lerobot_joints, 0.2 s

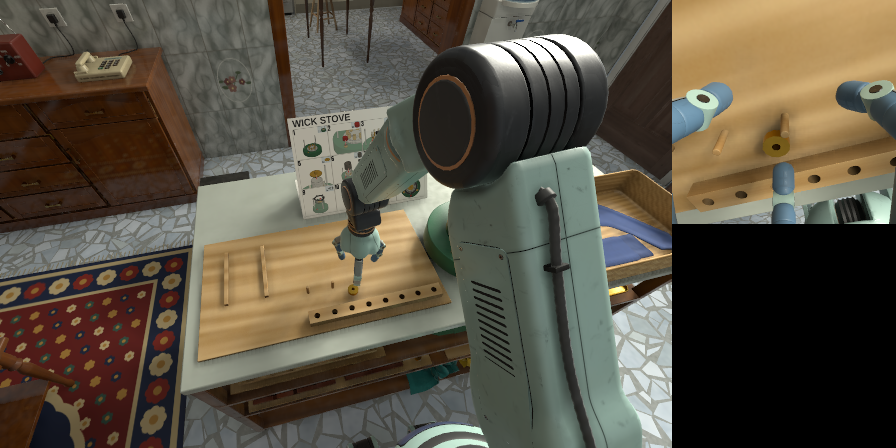R joints -7 30 112 -2 31 145, 440 53 882, 0 0 -100, -73 -68 0, 78, tips 0 -47 146, 42 24 147, -40 23 147. Torso joints 287. Base. Head -12 50. Camera 47 194 1534, 63 -13 -77, -21 -98 0
{"j1.pos": -6.7, "j2.pos": 29.9, "j3.pos": 112.1, "j4.pos": -1.9, "j5.pos": 31.1, "j6.pos": 145.1, "grip.pos": 55, "thumb_x.pos": 0.0, "thumb_y.pos": -47.1, "thumb_z.pos": 146.4, "index_x.pos": 41.6, "index_y.pos": 23.6, "index_z.pos": 146.7, "middle_x.pos": -40.0, "middle_y.pos": 22.6, "middle_z.pos": 146.6, "t1.pos": 287.4, "forward.pos": 0.0, "left.pos": 0.0, "turn_left.pos": 0.0, "pan.pos": -12.1, "tilt.pos": 49.9}

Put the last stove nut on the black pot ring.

{"j1.pos": -7.2, "j2.pos": 29.1, "j3.pos": 113.2, "j4.pos": -2.2, "j5.pos": 30.9, "j6.pos": 133.4, "grip.pos": 39, "thumb_x.pos": 0.0, "thumb_y.pos": -34.7, "thumb_z.pos": 146.4, "index_x.pos": 30.3, "index_y.pos": 17.4, "index_z.pos": 146.8, "middle_x.pos": -28.8, "middle_y.pos": 16.6, "middle_z.pos": 146.6, "t1.pos": 287.4, "forward.pos": 0.0, "left.pos": 0.0, "turn_left.pos": 0.0, "pan.pos": -12.1, "tilt.pos": 49.9}
